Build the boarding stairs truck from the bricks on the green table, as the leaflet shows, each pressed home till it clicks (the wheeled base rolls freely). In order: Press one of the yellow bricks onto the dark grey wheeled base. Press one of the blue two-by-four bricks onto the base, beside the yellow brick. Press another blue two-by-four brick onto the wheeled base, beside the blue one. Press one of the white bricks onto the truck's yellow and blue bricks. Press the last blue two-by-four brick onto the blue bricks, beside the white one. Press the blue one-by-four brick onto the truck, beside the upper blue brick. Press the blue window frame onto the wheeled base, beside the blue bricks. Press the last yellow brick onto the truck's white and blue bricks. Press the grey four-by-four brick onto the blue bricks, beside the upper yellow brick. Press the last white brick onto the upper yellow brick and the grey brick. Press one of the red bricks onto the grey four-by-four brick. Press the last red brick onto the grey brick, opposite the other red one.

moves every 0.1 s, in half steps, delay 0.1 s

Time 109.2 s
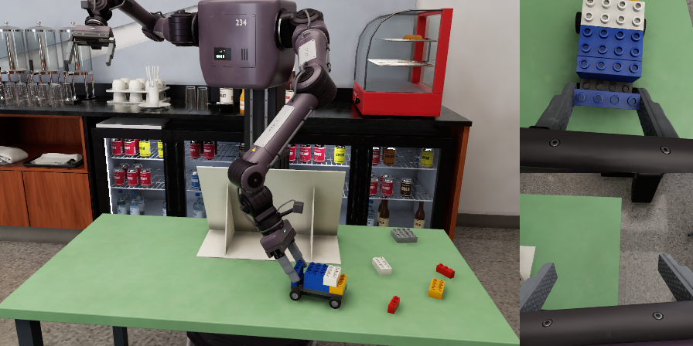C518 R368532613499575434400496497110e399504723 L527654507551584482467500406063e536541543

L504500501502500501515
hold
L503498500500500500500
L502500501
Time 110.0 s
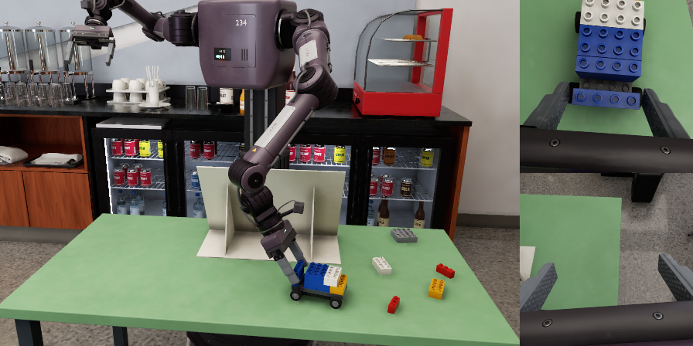C518 R368532613499575434400496498110e399504724 L527653507551584482467500406078e537541542

L502466501500500500505
L507448501
L522436502
L556442504500502500500e564454488
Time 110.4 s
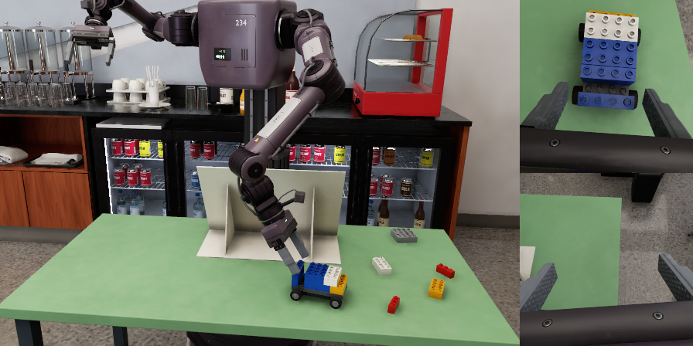C518 R368532613499575434400496497110e399504724 L529643507551584482467500406083e544534540

L590460510498504499500e585456497
L610478510498504499500e592466508
L619490510500506497500
L620500508501506498500
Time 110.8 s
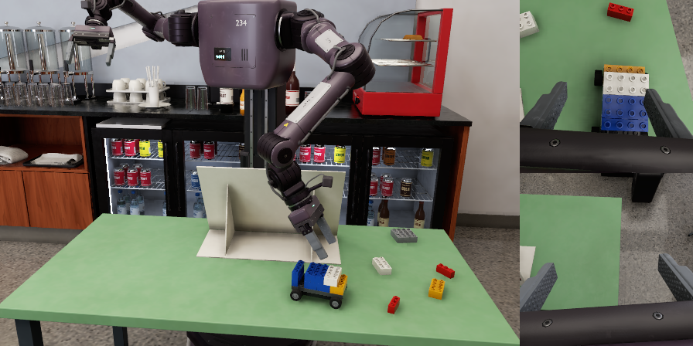C518 R368532613499575434400496497110e399504723 L551637509551583479463499407083e564526542

L619506510501504498500
L619512510498504499500
L617516508498506499500
L616522507500506497500
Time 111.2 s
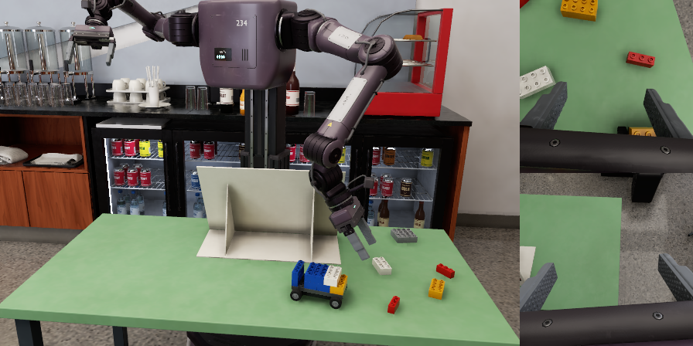C518 R368532613499575434400496497110e399504723 L577640511552583477460500408083e581522550

L611526506498506499500
L602528501498506499500
L591528500
L571530499498504499500e513518519
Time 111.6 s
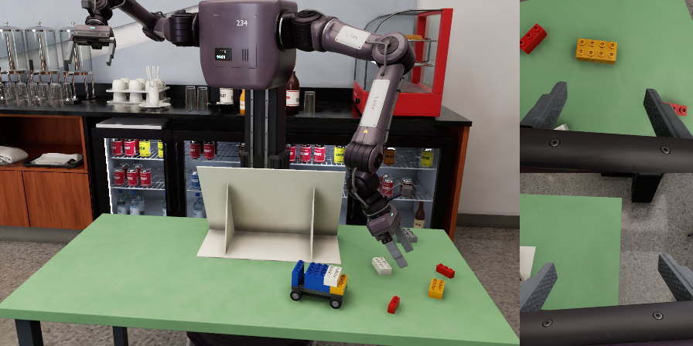C518 R368532613499575434400496497110e399504723 L600646511552582475456500410083e588521556

L555528496
L538524498
L521520497
L510510498
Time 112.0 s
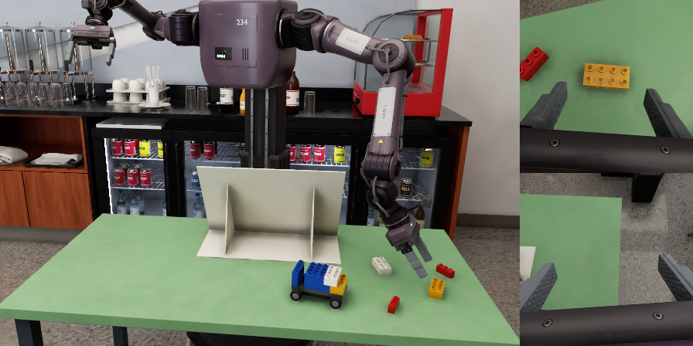C518 R368532612499575434400496497110e399504723 L608651510552581474455500411083e588525557

hold
L499498502
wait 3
L500498503
hold
hold
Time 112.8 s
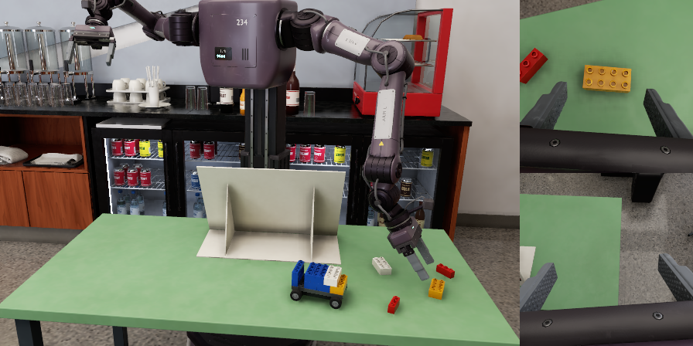C518 R368532612499575434400496497110e399504723 L609652510552581474455500411083e587526557

L504512498
L512524495
L518532491
L520534488
L517530488
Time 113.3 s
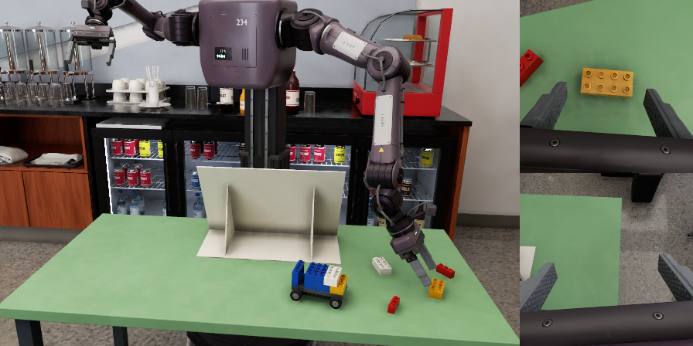C518 R368532612499575434400496497110e399504723 L612658508552581474455500411083e583532555

L515522494
L511516496
L508512499
L504506498
